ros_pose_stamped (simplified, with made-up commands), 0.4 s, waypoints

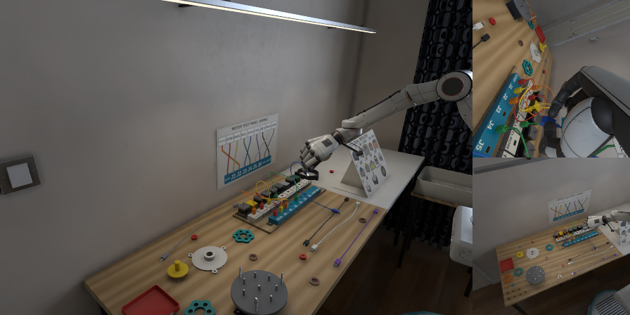R 769 28 196, 55 9 -83, 13 97 19, 1, tips 25 50 155, 27 81 157, 9 64 89, -14 62 79, -31 60 72. Base. Camera 279 1203 717, 57 -75 -35, -80 -61 1
pose: {position: {x: 0.7689, y: 0.0277, z: 0.1961}, orientation: {x: 0.088, y: 0.953, z: 0.074, w: 0.281}}
gripper: {position: 0.0010}
thumb: {thumb_x: 0.0246, thumb_y: 0.0500, thumb_z: 0.1546}
index: {index_x: 0.0270, index_y: 0.0807, index_z: 0.1574}
middle: {middle_x: 0.0090, middle_y: 0.0638, middle_z: 0.0888}
ring: {ring_x: -0.0145, ring_y: 0.0615, ring_z: 0.0787}
little: {little_x: -0.0314, little_y: 0.0596, little_z: 0.0717}
base: {forward: 0.0000, left: 0.0000, turn_left: 0.000}

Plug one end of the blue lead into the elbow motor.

pose: {position: {x: 0.8273, y: 0.0300, z: 0.1444}, orientation: {x: 0.036, y: 0.906, z: -0.001, w: 0.423}}
gripper: {position: 0.0000}
thumb: {thumb_x: 0.0265, thumb_y: 0.0637, thumb_z: 0.1478}
index: {index_x: 0.0286, index_y: 0.0678, index_z: 0.1503}
middle: {middle_x: 0.0091, middle_y: 0.0639, middle_z: 0.0887}
ring: {ring_x: -0.0147, ring_y: 0.0618, ring_z: 0.0783}
little: {little_x: -0.0314, little_y: 0.0595, little_z: 0.0713}
base: {forward: 0.0000, left: -0.0002, turn_left: 0.000}
